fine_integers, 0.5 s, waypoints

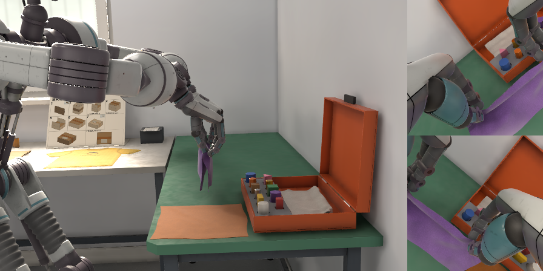R 574 212 165, 0 -1 -100, 82 58 -1, 0, tips 23 52 152, 30 72 153, 5 64 154. L 509 368 169, 0 0 -100, -96 -26 0, 0, tips 21 -45 155, 29 -63 155, 6 -60 154. Camera 1138 -1027 461, -41 89 -18, 91 42 -4
57367,21189,16518,-14438,-27897,93,0,2278,5199,15158,2997,7202,15295,547,6371,15413,50911,36817,16902,-24955,19049,23,0,2058,-4544,15454,2950,-6315,15507,620,-6035,15435

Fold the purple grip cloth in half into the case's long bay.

58060,20786,17015,-14472,-27963,22,0,2244,5763,14969,2987,7006,15225,580,6082,15283,51541,36507,17401,-24932,19032,-28,0,2260,-6345,14910,2892,-5270,15124,604,-5687,15266
